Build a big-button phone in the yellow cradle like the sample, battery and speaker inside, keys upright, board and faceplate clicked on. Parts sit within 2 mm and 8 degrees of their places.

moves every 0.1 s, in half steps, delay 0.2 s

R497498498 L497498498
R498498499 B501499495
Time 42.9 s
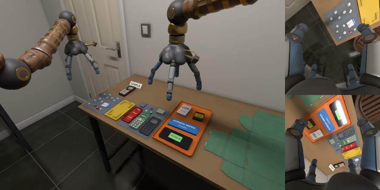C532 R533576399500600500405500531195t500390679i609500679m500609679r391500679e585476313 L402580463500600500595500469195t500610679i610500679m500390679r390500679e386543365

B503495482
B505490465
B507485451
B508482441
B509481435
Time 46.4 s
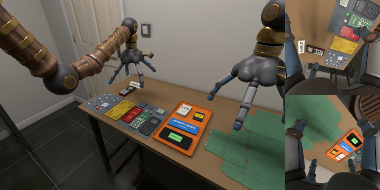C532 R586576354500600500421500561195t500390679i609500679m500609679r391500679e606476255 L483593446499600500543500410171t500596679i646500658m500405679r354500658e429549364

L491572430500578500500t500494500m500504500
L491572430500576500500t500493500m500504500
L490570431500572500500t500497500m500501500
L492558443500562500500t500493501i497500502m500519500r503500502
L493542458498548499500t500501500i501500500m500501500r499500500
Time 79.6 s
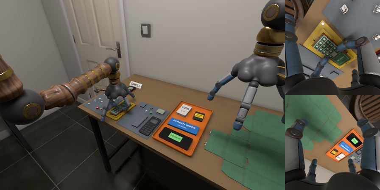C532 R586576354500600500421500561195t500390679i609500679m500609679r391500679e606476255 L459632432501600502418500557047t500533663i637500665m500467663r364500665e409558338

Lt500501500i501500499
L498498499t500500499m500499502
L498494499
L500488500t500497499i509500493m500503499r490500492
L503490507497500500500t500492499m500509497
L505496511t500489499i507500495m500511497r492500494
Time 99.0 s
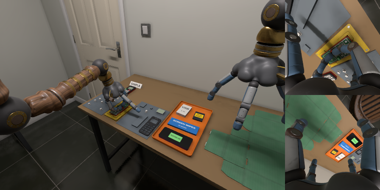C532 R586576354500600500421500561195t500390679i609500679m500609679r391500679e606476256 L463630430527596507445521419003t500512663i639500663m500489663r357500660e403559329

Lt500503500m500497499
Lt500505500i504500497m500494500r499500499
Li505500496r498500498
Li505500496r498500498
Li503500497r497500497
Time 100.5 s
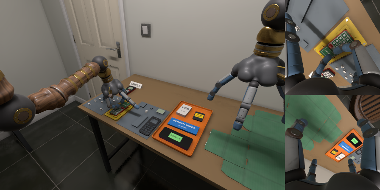C532 R586576354500600500421500562195t500390679i609500679m500609679r391500679e606476256 L459627435522597506447517417015t500518663i641500662m500483663r354500658e405559333

L432500596493484524500i503500497
L440498585495486521500i503500497
L449498569496488517500i503500497
L467498540497492510500i503500497
L485498514501496506500
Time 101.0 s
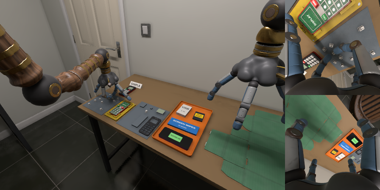C532 R586576354500600500421500561195t500390679i609500679m500609679r391500679e606476255 L442628460504600500457502410016t500518663i639500664m500483663r354500657e415554356

hold
hold
L500498500i506500495
hold
hold
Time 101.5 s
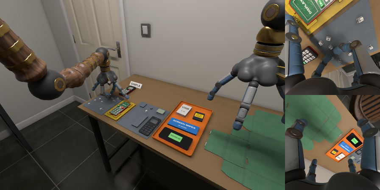C532 R586576354500600500421500562195t500390679i609500679m500609679r391500679e606476255 L439628463500600500460500408016t500518663i637500665m500483663r354500657e417552361

Li505500496
L501508498i505500496
L506524495500502500500i505500496
L509532494i504500496
L505528496
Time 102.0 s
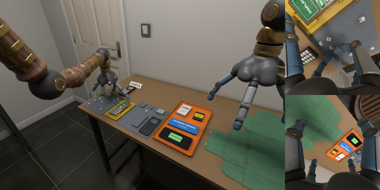C532 R586576354500600500421500561195t500390679i609500679m500609679r391500679e606476255 L439629463500600500460500408016t500518663i642500661m500483663r354500657e417552361

L501518498
hold
hold
Lt500497500m500503500
Lt500495500m500505500
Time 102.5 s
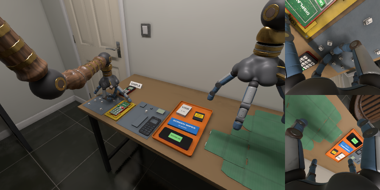C532 R586576354500600500421500561195t500390679i609500679m500609679r391500679e606476255 L441635463500600500459500409016t500518663i646500658m500483663r354500657e418552362

Lt500495500m500506500
Lt500495500m500506500
Lt500495500m500506500
Lt500499499m500501499
Li499500501m500502498r502500502
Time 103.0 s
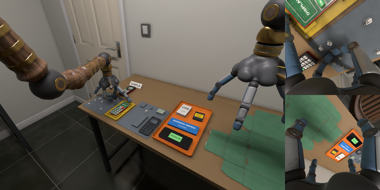C532 R586576354500600500421500561195t500390679i609500679m500609679r391500679e606476255 L441635463500600500459500409003t500512663i646500658m500489664r354500657e418552362

Li497500502r503500503
Li497500503r503500503
Lm500501499
hold
L498496499
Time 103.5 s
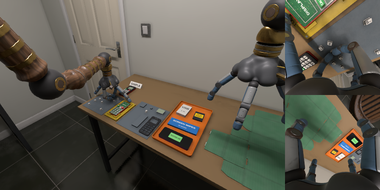C532 R586576354500600500421500561195t500390679i609500679m500609679r391500679e606476255 L441635463500600500459500409003t500512663i644500660m500489663r356500660e418552362

L500472497
L504450488503502500500i499500501r499500499
L518458457510508500500
L532478420518514503500i500500499
L541492397523516502500i501500499r499500499
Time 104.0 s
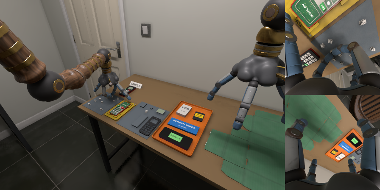C532 R586576354500600500421500561195t500390679i609500679m500609679r391500679e606476255 L441629462500600501459501409003t500512663i643500661m500489663r357500660e417552360

L546498390525518503500i501500499
L543508401522516503500i499500501
L534514421518512503500
L518516454510508500500
L507512483
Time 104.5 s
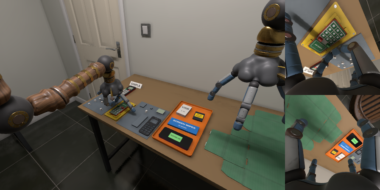C532 R586576353500600500421500562195t500390679i609500679m500609679r391500679e606476255 L453627436498597523445518418003t500512663i642500661m500489663r359500662e405559331

hold
L497502500
hold
hold
L497502498500498500500
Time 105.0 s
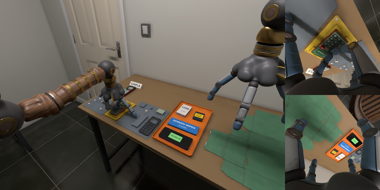C532 R586576354500600500421500561195t500390679i609500679m500609679r391500679e606476256 L455629432499597526443520420003t500512663i641500662m500489663r359500662e401559325

L498504499
L497506500
L497504500
L498502499
hold
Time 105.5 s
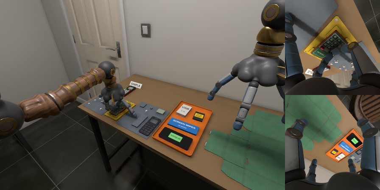C532 R586576354500600500421500562195t500390679i609500679m500609679r391500679e606476256 L455630432499597525444520420003t500512663i641500662m500489663r359500662e401559325

L498500496
L497500493
hold
Lr498500498
Lm500501500r499500499
Lt500501500m500499500r499500500
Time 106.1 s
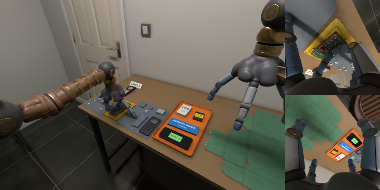C532 R586576354500600500421500561195t500390679i609500679m500609679r391500679e606476256 L455630431499597526444520420004t500512663i641500662m500489663r359500662e401559324

Lt500502500
Lt500503500m500498500
L498500499t500505500i502500498m500494500r497500497
Li503500497r496500497
Li504500497r496500496
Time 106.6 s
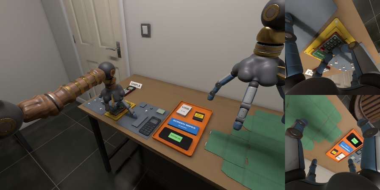C532 R586576354500600500421500561195t500390679i609500679m500609679r391500679e606476256 L455630431499597525444520420006t500513663i641500662m500488663r360500663e401559324

hold
Li502500499r499500499
Lr497500497
Lr497500497
Li501500499r495500496
